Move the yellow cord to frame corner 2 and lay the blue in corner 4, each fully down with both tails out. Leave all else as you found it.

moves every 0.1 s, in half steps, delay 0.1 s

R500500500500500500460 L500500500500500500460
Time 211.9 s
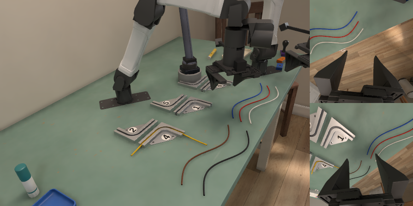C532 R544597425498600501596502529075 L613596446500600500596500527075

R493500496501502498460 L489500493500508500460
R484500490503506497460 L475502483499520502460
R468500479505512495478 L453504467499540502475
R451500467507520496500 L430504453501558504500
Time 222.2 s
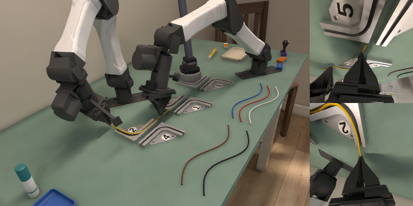C532 R452616412511588546447544427002 L485612422468588465578504438001

R492506498497522470500 L501506488
R492500500507514475500 L497506489
R494496500514508479500
R499494498519506484500 L499504496
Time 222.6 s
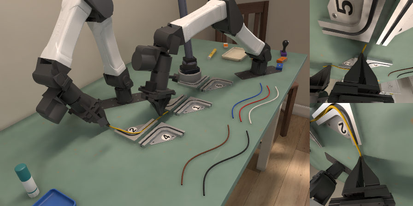C532 R451617412531585543446553434002 L485613421468588465579504438001

R507496496519504490500 L500500506500500500500
R512498495516504496500 L501500511
R511498497 L504500509
hold
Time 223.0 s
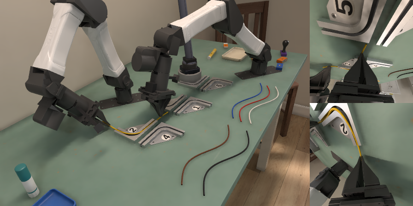C532 R452616411537578550448562441002 L485613422468588465579504438001

hold
R501500498502500501500
hold
hold
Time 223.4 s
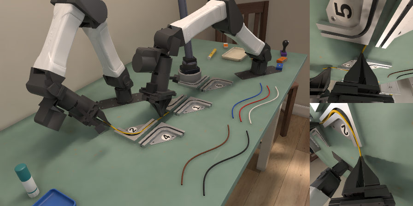C532 R453616411536578551448562442002 L485614422469588465579503438001

R503500497505500505500
R503502497508500510500
R503504497
R501502498505500505500
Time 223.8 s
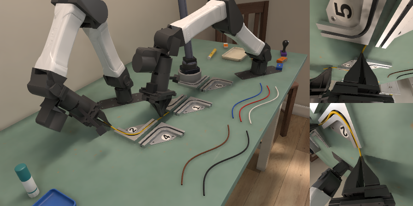C532 R453617411533578552446562443002 L485614422469588465579503438001

hold
hold
R492500506484496504500 L498492493
R487502511467492508500 L497492487
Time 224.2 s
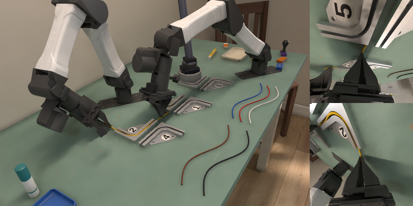C532 R453617411533578553445561444002 L485614422469588465579503438001

R489504512446488517500 L495492488
R494506507435486527500 L496496491500500500500
R504508501441488528500 L499502502501500498500
R509508498456492526500 L502506515501500498500
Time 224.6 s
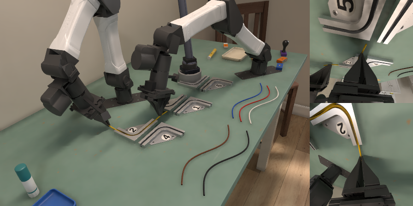C532 R451618412520594528444534424002 L484612421468588464578504438001

R509506498475494516500
R506504500488496507500 L506506510
hold
hold
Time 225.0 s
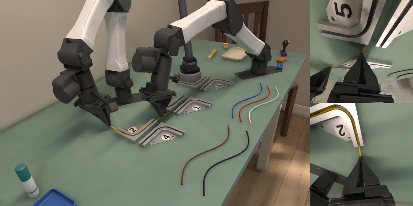C532 R452619411511599513444517419002 L485614422469588465579503438001

R504500501500498500512 L497492505499500502514
hold
L497492503
hold
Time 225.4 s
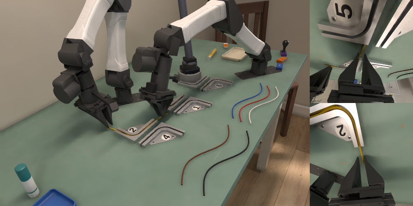C532 R452619411511599513444517419014 L485614423469588465579503438015

R502496501500498500511 L497488503499500502510
R506478502498496499500 L504468501
R510456501498492499500 L510448503503498503500
R517446498497486497500 L517440505504498501500
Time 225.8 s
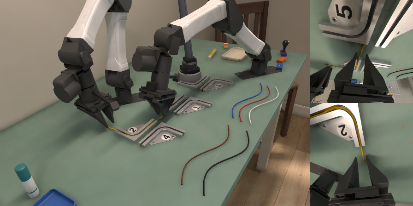C532 R453617412511598514445517418025 L486612422469589465579503438025

R530448497497480497500 L531444506506496500500
R548456504497472495500 L554452508504494499500
R568460509497462497500 L572456510504492501500
R581466513495454495500 L595464516504490499500
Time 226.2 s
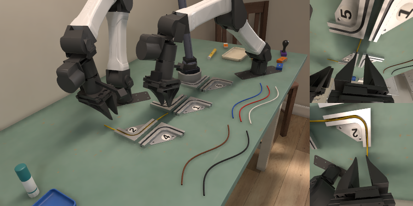C532 R459609412511599513456517412025 L492603424470590467580505440025

R589470515495450495500 L607474520504490499500
R597478515497446495500 L616482522504490499500
R606482515497442495500 L622488525502490499500
R614486513497438495500 L629492527502490499500
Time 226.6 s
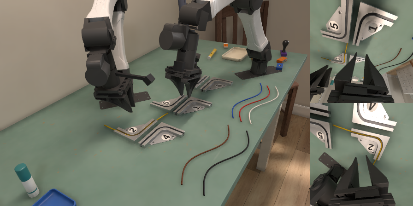C532 R474604414509599514486515402025 L510599427473591468584506445025

R623488513497434495500 L639494530502490499500
R631490513495428495500 L649496533504488499500
R637494515496424493500 L656500536502488499500
R644500517496420493500 L655502538503488497500
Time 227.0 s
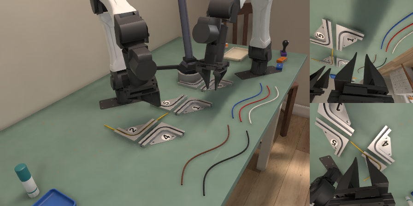C532 R495602416506599514528512405025 L534598432476591467587506452025

R651506517496418493500 L650506537503488497500
R649514516496420493500 L635508529503488497500
R642522516498426493500 L624512524503490497500
R630528517500432494500 L610514522503492497500
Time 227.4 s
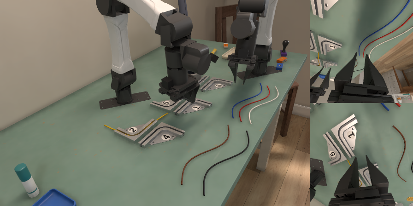C532 R520603418504599514569508428025 L560598437481592467591504459025

R622534517500434494500 L602514520503492497500
R611536517499440496500 L592514520501492498500
R602534514499444496500 L580512517501494498500
R588532511499452496500 L568512516501494498500
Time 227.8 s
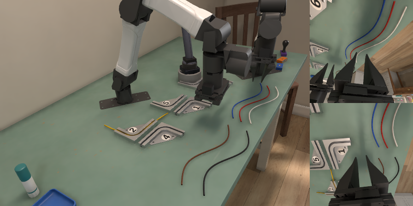C532 R540608421501599515591505459025 L577600441484593467593503463025

R570528508501462498500 L553510512
R544520505501476498500 L533508509
R522512504500488500500
hold
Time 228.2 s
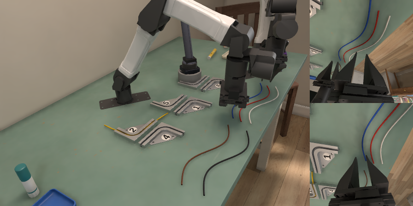C532 R551612422500599515598503478025 L585602442486593467594502465025

hold
R504516501500498500495
R506530502499498502500
R503540503
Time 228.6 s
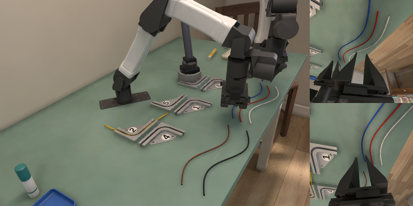C532 R552614422500599514598503479020 L585602442486593467594502465025

R501542502
R499534502499500502500
R500526500
R499520502
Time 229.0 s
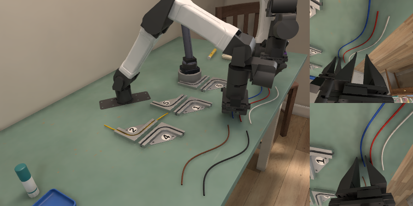C532 R553619422500599514598503479020 L586602442486593467594502465025

R499518502
hold
R498516501499500502480
hold
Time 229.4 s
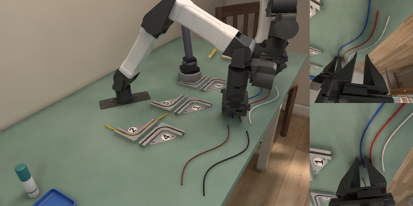C532 R553620422500599514598503479020 L586602442486593467594502465025

hold
hold
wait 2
R480498497498504506500 L491502502500502500500
R466482489497508505500 L479504501498506499500
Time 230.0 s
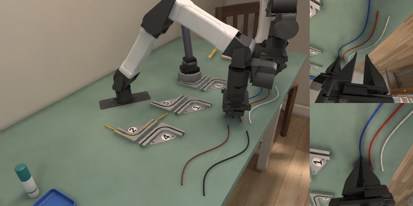C532 R553620422501599514598502479002 L585602442486593467594502465025

R455474484495510505500 L471506499498510501500
R451470473493514502500 L463510499496514501500
R444474469491516504500 L457512499496518501500
R434480468488518505500 L448516501494522500500
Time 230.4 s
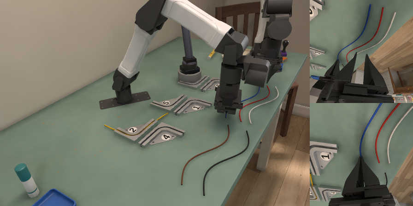C532 R546617419499599511596504473002 L580603442483592466591501460025

R425488470488520505500 L444518502494522500500
R423494472488520505500 L440520501494524500500
R421498471488522505500 L435524502493524502500
R421498471488522505500 L435526502491524502500
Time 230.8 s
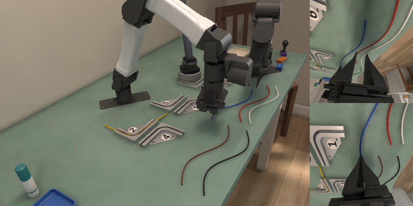C532 R534615414497600504592505461002 L570605442478591464585500447025

R426496475489520503500 L443526504492522500500
R438496478491516502500 L454522502494520500500
R460496487493510502500 L471514501
L487508501498506499500
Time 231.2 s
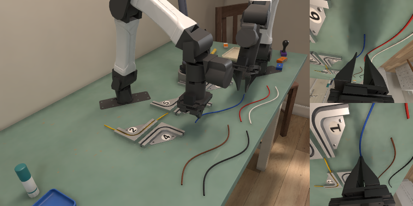C532 R522615409495600499587504451002 L561609442472589463578498437025

hold
hold
L504512491502488499496
L507520481504476499500
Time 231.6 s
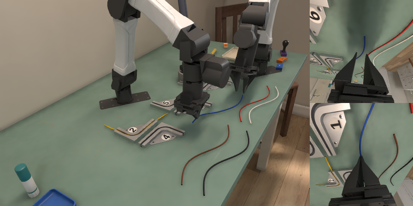C532 R521615409494600498587504451002 L560609442472589463578498437025

L506534483504476499500
L505538487502482501500
L502534492
L502528499
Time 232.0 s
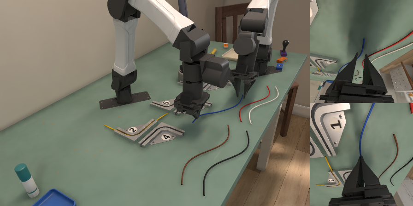C532 R521615409494600498587504451002 L561615439477589462584499446021

L502522499
L504518499
hold
L504514499501498498479
